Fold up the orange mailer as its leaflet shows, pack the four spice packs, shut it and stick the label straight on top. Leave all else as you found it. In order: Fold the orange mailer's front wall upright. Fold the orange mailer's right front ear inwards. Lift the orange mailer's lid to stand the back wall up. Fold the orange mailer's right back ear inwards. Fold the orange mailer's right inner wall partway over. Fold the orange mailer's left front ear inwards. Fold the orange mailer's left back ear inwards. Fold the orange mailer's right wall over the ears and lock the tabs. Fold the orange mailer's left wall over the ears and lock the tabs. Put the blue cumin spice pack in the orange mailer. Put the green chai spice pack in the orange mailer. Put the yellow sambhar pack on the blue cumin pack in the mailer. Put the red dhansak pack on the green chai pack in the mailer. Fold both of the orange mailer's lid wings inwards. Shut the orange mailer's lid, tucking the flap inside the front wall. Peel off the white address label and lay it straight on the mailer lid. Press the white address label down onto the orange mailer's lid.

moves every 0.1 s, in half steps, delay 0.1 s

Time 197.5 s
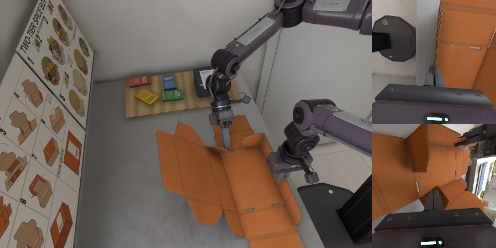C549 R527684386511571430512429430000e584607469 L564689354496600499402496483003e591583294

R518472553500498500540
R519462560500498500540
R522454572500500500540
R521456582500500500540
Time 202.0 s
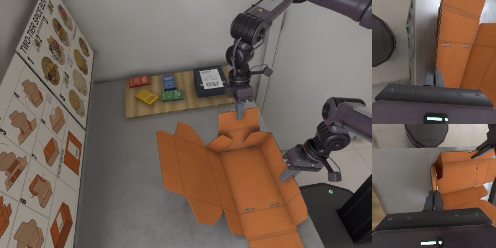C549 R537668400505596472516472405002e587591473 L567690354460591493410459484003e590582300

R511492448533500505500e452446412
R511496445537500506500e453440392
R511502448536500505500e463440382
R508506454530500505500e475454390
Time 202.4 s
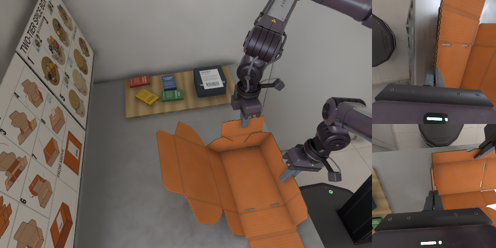C549 R540667389500600501517501401002e576577449 L567690354459591493410459484003e590583300

R508506467521500503500e484470412
R502506494503500500500e499490483
R499504523481500497500e512508553
R494504546470500495500
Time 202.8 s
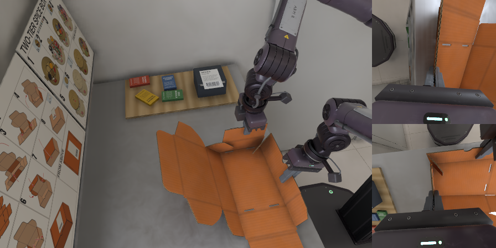C549 R540667387499600505517505402002e576573444 L567690354459591493410459484003e590583301

R493506553467500495500
R494508543473500495500
R496506531480502496528
R500504516489502498500
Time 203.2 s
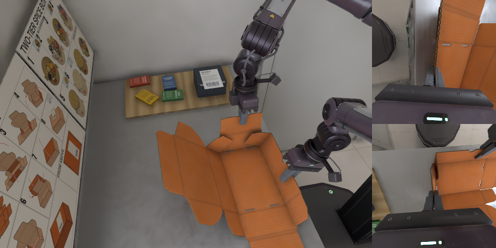C549 R538667396502599486517486403002e581577459 L567690354460591493410459484003e590583300

hold
hold
hold
hold
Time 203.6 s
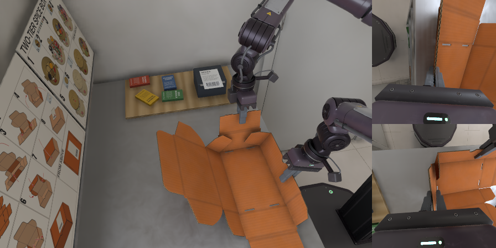C549 R538668397503599483517483403025e583578464 L567690354460591493410459484003e590582300

hold
hold
R503492500 L503500500501500498500
R502470504 L501500498502500491500
R503448505500498500510 L498500499505500483500
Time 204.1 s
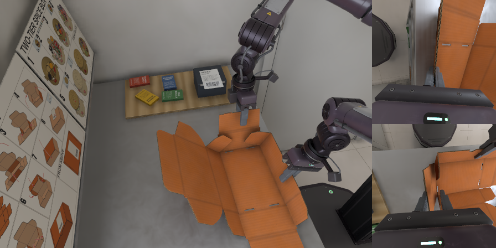C549 R538667397503598483516483403030e583578464 L567690354460591493410459484003e590582300

R508448499502486501500 L495500496506500476500
R518460492503470503500 L495500496505500470500
R527476481503456505500 L493502496506500468500
R534490474505448507500 L493500496506500468500
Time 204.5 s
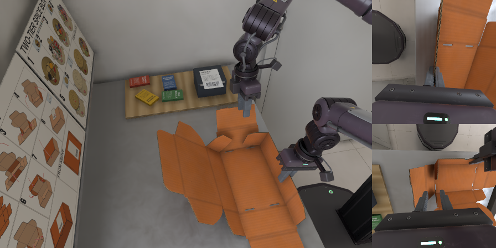C549 R540656397504599484532484407037e585573464 L566689354479598496404479483003e591583294

R535498472506444508500 L495500496506500476500
R535498472505442507500 L497500497505500483500
R535500472506442505500 L500500497502500491500
R535506472505444507500e491482471
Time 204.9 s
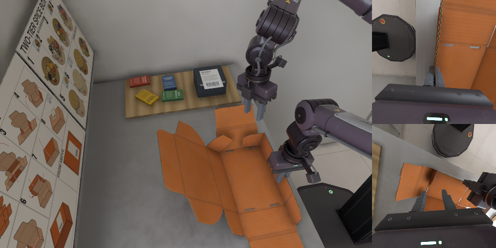C549 R548656391504599490569490428040e583570459 L564689354496600499402496483003e591585293

R532518475505444507500 L504500498501500498500
R530528478505444507500
R527538478505444507500
R526540480505444507500
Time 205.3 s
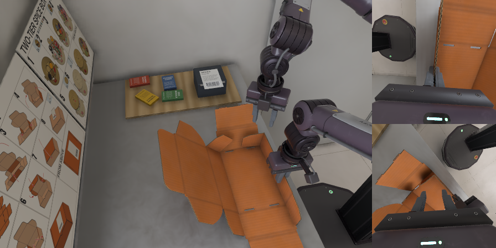C549 R554661386502600495593496464040e581569454 L564689354496600499402496483003e591585293

R526542480505444507500e485500466
R526540480505446507500
R522530482505456507500
R516522488503468505500
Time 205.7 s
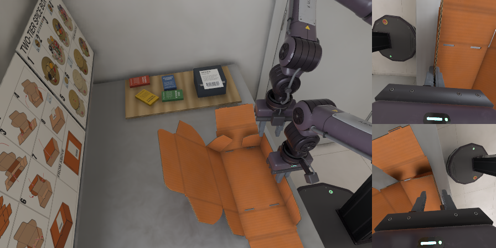C549 R558669382499600498600501501040e579569448 L564689354496600499402496483003e591585293

R509512492500482503500
hold
hold
hold
